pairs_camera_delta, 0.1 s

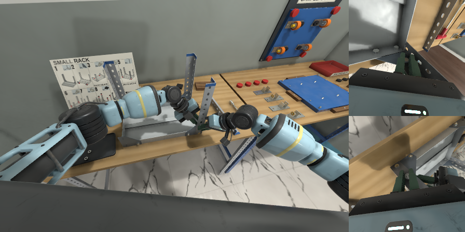R 131 58 614, -56 27 79, -83 -22 -51, 12. L 119 32 633, 65 58 50, 76 -55 -35, 12. Base. Head 5 49. Camera 575, 0 -66 -75

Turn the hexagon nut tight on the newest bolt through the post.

R: position x=+0 y=+0 z=+0 rotation rx=-1.5 ry=-5.9 rz=+5.9 grip=-12 | L: position x=-1 y=-1 z=-1 rotation rx=-0.1 ry=+0.1 rz=+0.1 grip=-12 | base forward=+0 left=+0 turn_left=+0.0 | head pan=+0.1 tilt=+0.0
